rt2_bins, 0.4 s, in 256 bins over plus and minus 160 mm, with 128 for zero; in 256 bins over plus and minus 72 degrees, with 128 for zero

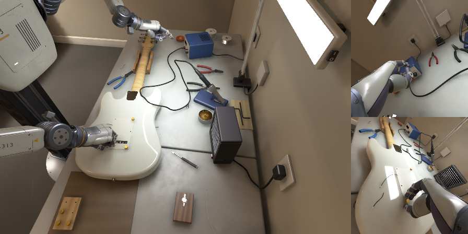R 435 -139 82, 0 0 -100, 48 88 0, 17, tips 15 31 124, 24 63 125, 6 63 125, -10 40 66, -21 39 59. L 429 464 138, 32 20 -93, -79 -48 -37, 0, tips 33 -78 94, 29 -110 121, 5 -40 64, -10 -37 59, -22 -37 54. Base. Camera 791 -405 716, -19 58 -79, 95 31 0

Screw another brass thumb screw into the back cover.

0 129 128 127 128 128 153 209 128 128 128 128 128 128 128 128 128 128 128 128 128 128 128 128 128 128 128 128 128 255 128 128 128 128 128 128 128 128 128 128 128 128 128 128 128 128 128 128
